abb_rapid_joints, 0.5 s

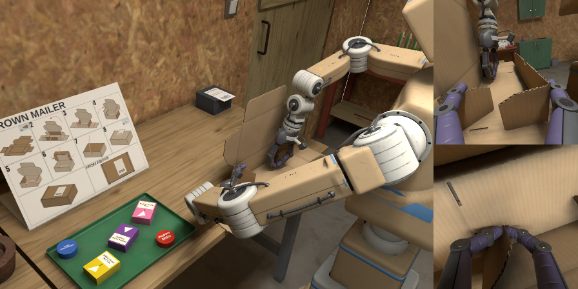R joints 89 8 -112 84 -56 -3 98, 415 -68 824, 10 17 -98, 35 92 20, 3, tips 0 -13 143, 0 7 145. L joints 49 35 -80 60 -34 63 108, 376 101 873, -10 -99 -6, -99 11 -9, 126, tips 0 73 146, 0 -71 146. Torso joints 508. Base. Camera -100 960 1603, 51 -67 -54, -76 -64 8
T_ROB_R: MoveAbsJ [89.2,7.7,-112.4,84.4,-56.3,-3.5,97.7], vmax, fine, tool0;
T_ROB_R: g_MoveTo 3.0;
T_ROB_R: Set_thumb [0.0,-12.9,142.8];
T_ROB_R: Set_index [0.0,6.8,144.7];
T_ROB_L: MoveAbsJ [49.1,34.6,-80.0,60.3,-33.9,63.5,107.7], vmax, fine, tool0;
T_ROB_L: g_MoveTo 126.1;
T_ROB_L: Set_thumb [0.0,72.7,146.4];
T_ROB_L: Set_index [0.0,-71.4,146.4];
Set_torso [508.5];
Set_base [0.0,0.0,0.0];

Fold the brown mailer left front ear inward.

T_ROB_R: MoveAbsJ [91.2,10.3,-113.7,88.0,-52.1,-3.6,92.2], vmax, fine, tool0;
T_ROB_R: g_MoveTo 60.5;
T_ROB_R: Set_thumb [0.0,-41.7,146.0];
T_ROB_R: Set_index [0.0,32.7,147.0];
T_ROB_L: MoveAbsJ [48.9,33.6,-80.7,58.0,-34.7,64.0,109.2], vmax, fine, tool0;
T_ROB_L: Set_thumb [0.0,69.7,146.4];
T_ROB_L: Set_index [0.0,-72.7,145.9];
Set_torso [510.0];
Set_base [0.0,0.1,0.0];
